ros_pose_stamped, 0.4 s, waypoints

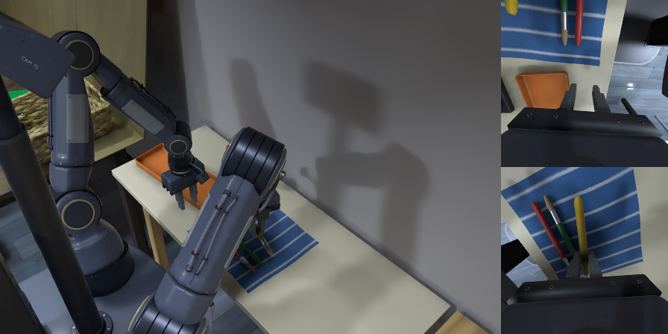R 435 -1 68, 0 0 -100, 96 -27 0, 13. L 352 200 72, 0 0 -100, -100 0 0, 30. Base. Camera -105 -652 1011, 48 59 -65, 77 -64 -2
right_pose: {position: {x: 0.4354, y: -0.0013, z: 0.0675}, orientation: {x: 0.798, y: 0.603, z: -0.001, w: 0.000}}
right_gripper: {position: 0.0133}
left_pose: {position: {x: 0.3524, y: 0.1995, z: 0.0721}, orientation: {x: -0.706, y: 0.708, z: -0.002, w: 0.001}}
left_gripper: {position: 0.0301}
base: {forward: 0.0000, left: 0.0000, turn_left: 0.000}

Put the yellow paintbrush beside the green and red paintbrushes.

right_pose: {position: {x: 0.4294, y: 0.0285, z: 0.0428}, orientation: {x: 0.712, y: 0.702, z: 0.002, w: -0.002}}
right_gripper: {position: 0.0115}
left_pose: {position: {x: 0.3524, y: 0.1997, z: 0.0720}, orientation: {x: -0.706, y: 0.708, z: -0.002, w: 0.001}}
